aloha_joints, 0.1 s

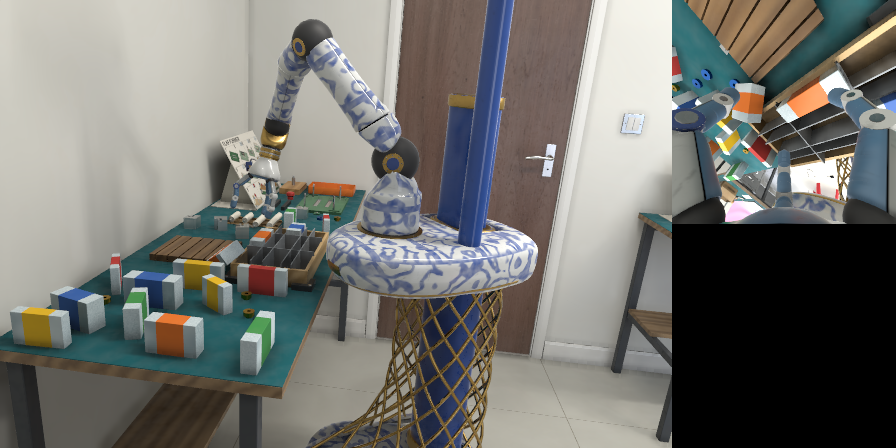R joints 39 35 -38 113 52 53 85, 281 -367 953, 29 12 -95, -93 28 -25, 109, tips 0 -63 147, 54 31 147, -54 31 147. Torso joints 591. Base. Camera 732 1012 1342, -44 -85 -28, -89 45 5
[0.675, 0.616, -0.671, 1.974, 0.910, 0.927, 1.489, 0.76, 0.000, -0.063, 0.147, 0.054, 0.031, 0.147, -0.054, 0.031, 0.147, 0.591, 0.000, 0.000, 0.000]

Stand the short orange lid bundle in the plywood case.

[0.829, 0.665, -0.538, 1.948, 1.040, 1.038, 1.249, 0.84, 0.000, -0.068, 0.147, 0.058, 0.034, 0.147, -0.059, 0.034, 0.147, 0.591, 0.000, 0.000, 0.000]
